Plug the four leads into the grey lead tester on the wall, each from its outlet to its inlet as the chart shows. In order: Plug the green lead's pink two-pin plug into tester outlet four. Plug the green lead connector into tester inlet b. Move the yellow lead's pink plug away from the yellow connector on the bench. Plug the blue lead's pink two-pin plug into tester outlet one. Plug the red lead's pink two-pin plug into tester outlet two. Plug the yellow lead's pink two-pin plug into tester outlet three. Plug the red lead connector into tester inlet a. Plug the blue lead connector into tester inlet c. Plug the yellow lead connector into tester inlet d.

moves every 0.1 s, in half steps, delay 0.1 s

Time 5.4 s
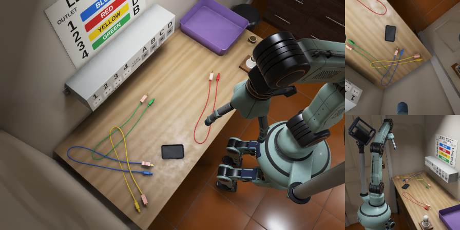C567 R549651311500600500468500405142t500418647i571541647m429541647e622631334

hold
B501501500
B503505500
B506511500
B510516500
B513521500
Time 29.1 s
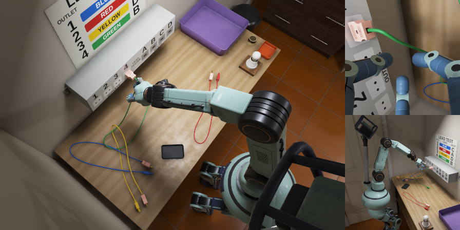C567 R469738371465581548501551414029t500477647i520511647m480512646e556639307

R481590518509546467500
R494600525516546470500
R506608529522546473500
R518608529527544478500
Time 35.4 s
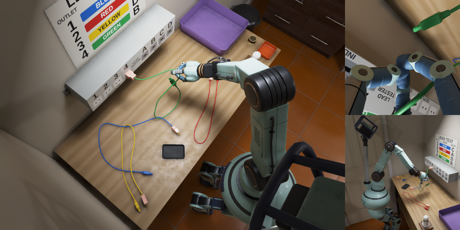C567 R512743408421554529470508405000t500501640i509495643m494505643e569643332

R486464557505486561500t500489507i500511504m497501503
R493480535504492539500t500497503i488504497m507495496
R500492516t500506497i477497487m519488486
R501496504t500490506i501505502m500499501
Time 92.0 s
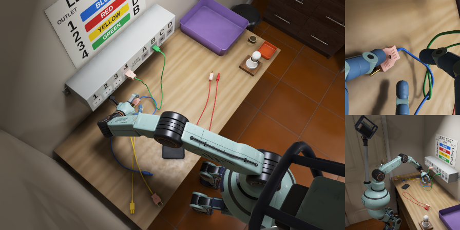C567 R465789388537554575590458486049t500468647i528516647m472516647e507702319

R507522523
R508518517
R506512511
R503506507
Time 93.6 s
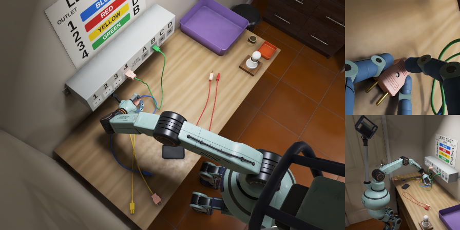C567 R467794393539553576589458484014t500480645i507504640m487512643e507707322

R500502500i495497498m509487494
hold
Rm509485494
R500502500t500512495
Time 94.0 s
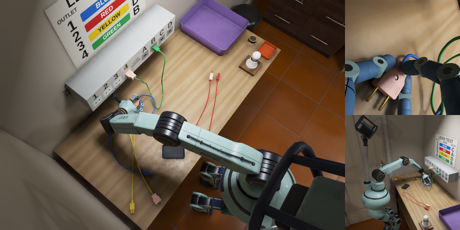C567 R467794393539553576589458484013t500481645i506504641m487512644e507707322

hold
Ri495496496m509484493
hold
hold
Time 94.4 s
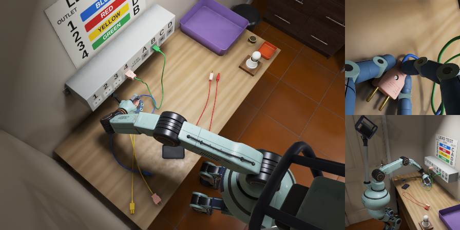C567 R467794393538553576589458484013t500481645i506504641m486512645e507707322

R507490491500498500500m508483493
R517478480
R525470465
R529466452500504500500
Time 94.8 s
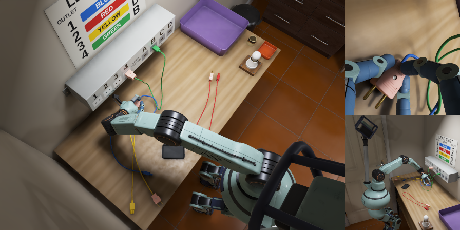C567 R471790388538553576590458485013t500480646i505503640m485510645e508699319

R529470439500514498500
R526476429500524498500
R525482423498530500500
R523488423498532500500
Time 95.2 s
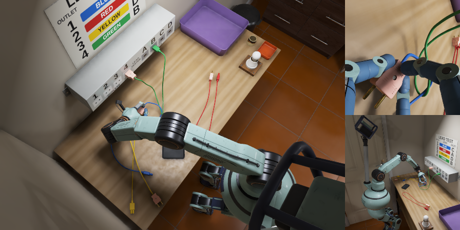C567 R477785374548553570587458473013t500480646i505503640m485510645e508692313

R525498425500534498500
R527508425500536498500t500513494m509483493
R527512427498538500500
R526514429498536500500
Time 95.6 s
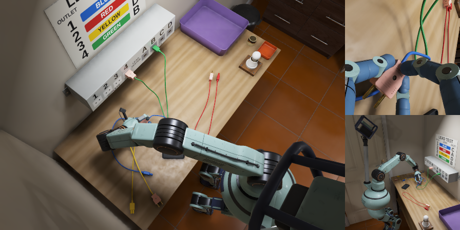C567 R483785357564553555577458452014t500481646i505503640m483509646e507694309

R525518437500532500500
R522522447500528500500t500514494i499498499m512483491
R518526462498518500500
R513528480498508500500
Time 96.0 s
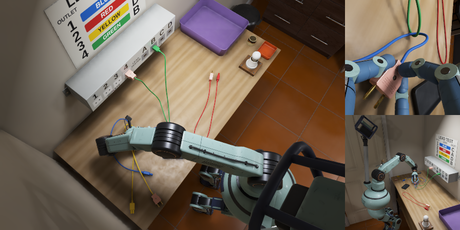C567 R488791345574553542566458438012t500481646i503501638m482509646e505697308

R509524491i500499500m512483490
R507518495500502500500
R505512497
hold
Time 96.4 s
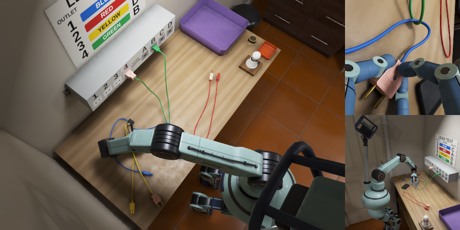C567 R490794344574553541565458437012t500480646i503501638m483509646e505699307

Rt500513494i499500500m513485491
hold
Rt500510496m511490494
Rt500503499m503496498
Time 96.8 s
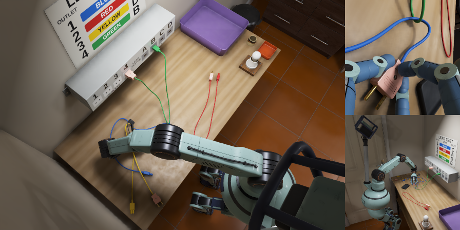C567 R490794344574553541565458437012t500480646i503501638m483510646e505700307

Rt500499500i501501500m499500500
Rt500497500i503502500m496500500
Rt500495500i505503501m495501500
Rt500494500i512507505m494502500
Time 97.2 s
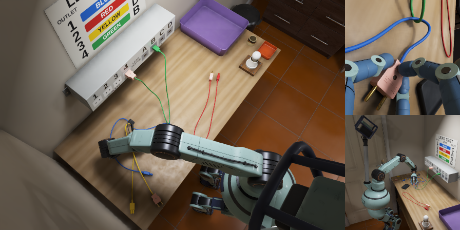C567 R490794344574553541565458437018t500477646i505502639m480511646e505700307

Rt500495500i514508506
Ri513508506m498502500
R500498500i509506504
R498482500
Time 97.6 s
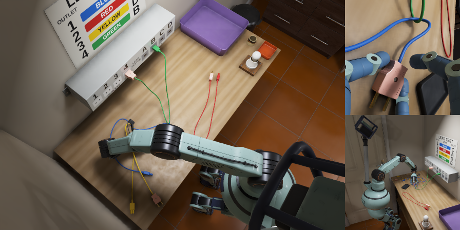C567 R490794344574553541565458437035t500473646i520511645m477513646e505699307

R494462497i503502501
R493436495t500501500
R491422495498496500500t500505499i494497498m507496498
R494442497490478503500t500512495i485491493m516491493
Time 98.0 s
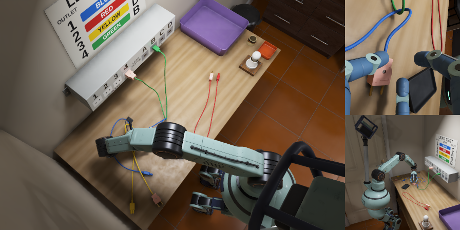C567 R488782343573554542566458438035t500473646i521512646m478513646e507691306

R500468500481458505500t500503499i496498499m505497499
R502486502479450505500t500496501i506504502m494503502
R501490506477448505500t500493503m490506504
R501494508475448505500
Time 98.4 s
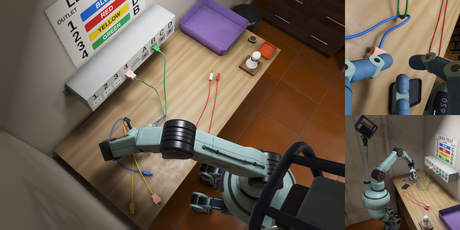C567 R488777344555563555583453471032t500475646i520512645m480511646e514675303

R501494506475446505500
R501494506477446505500
R501494508477448505500
R501494510475448505500
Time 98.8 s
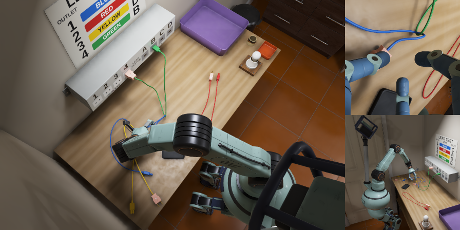C567 R487777346526577559587455520037t500473646i523513646m477513646e524662302

R500494512475448505500
R501496510477448505500
R501498508479446507500
R503498508479446507500
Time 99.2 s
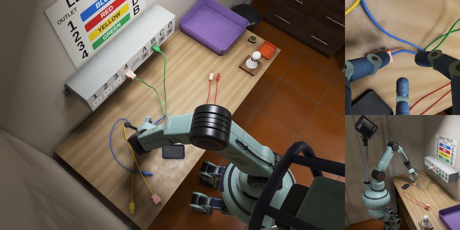C567 R486776348504586552574463556037t500473646i523513646m477513646e534652305

R507500507479446507500
R507502505481446507500
R509504505482446510500
R510506503486446510500
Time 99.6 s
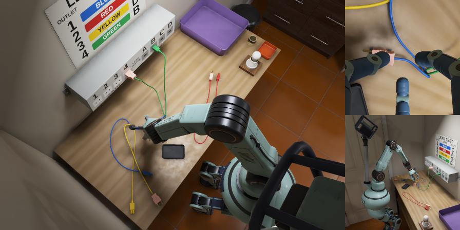C567 R487777349478592533543478588037t500473646i523513646m477513646e543646309

R512506504488446512500
R512508502490444515500
R512508504493444517500
R514510504497446520500
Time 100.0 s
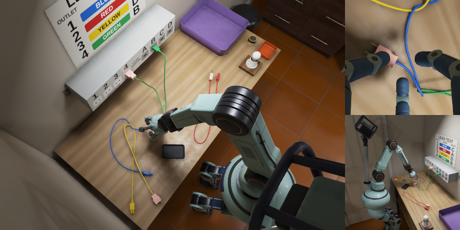C567 R489778349458590514505487599037t500473646i523513646m477513646e548645314

R513510506499444524500
R513512506503444525500
R516514504505444525500
R518516503504446529500
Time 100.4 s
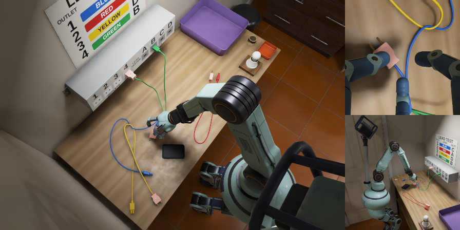C567 R492781349443582496471484594037t500473646i523513646m477513646e548649325

R520518501504446531500
R520518499506448531500
R518516499508450531500
R516514500506458527500
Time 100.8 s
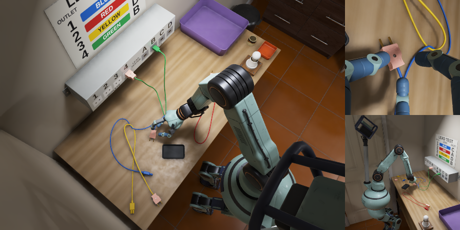C567 R496784349430566472440468573037t500473646i523513646m477513646e548658340

R514512500505468521500
R510508499504476517500
R506506501503484510500
R502504500501492504500
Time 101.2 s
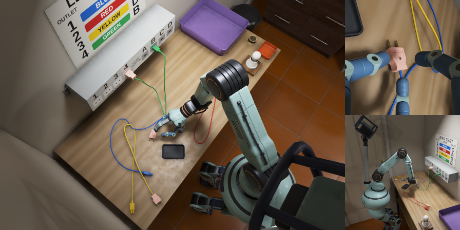C567 R498786348429559462433460562037t500473646i523513646m477513646e548665348

R500500500
hold
hold
R498500502502492500500t500495500i505502500m495503500
R495500505504484499500
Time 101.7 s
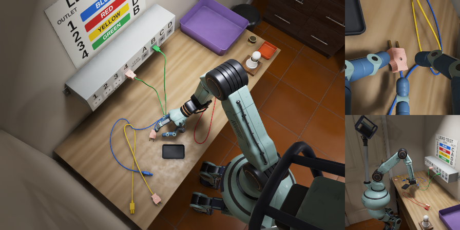C567 R498786348429559461432459561037t500473646i523513646m477513646e548665348

R491498507507478497500m496502500
R491498507507472497500
R491498509508470497500
R489498508508470497500
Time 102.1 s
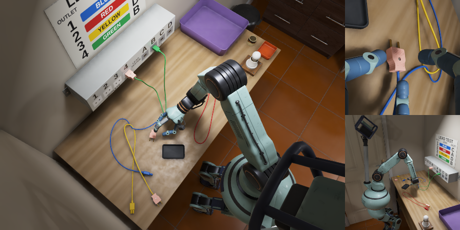C567 R496785350440563451420458543047t500468646i527515646m473516646e547666348

R489496508508472497500
R491498509508472497500
R491498507508474497500
R491498505507478497500
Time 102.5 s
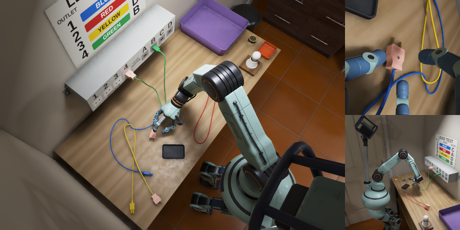C567 R495785351451567444413457525047t500468646i528515646m473516646e545668347

R493498503504484499500
R495498503502490498500
R498500502502494498500
hold
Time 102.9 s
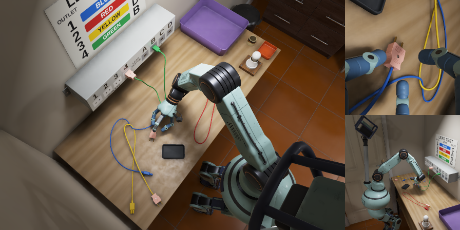C567 R494785352458569441410458514047t500468646i528515646m473516646e543668347

hold
hold
R496506499500494500500t500502500i497499500m503498500
R490512497500486498500t500507498i491495497m509495497
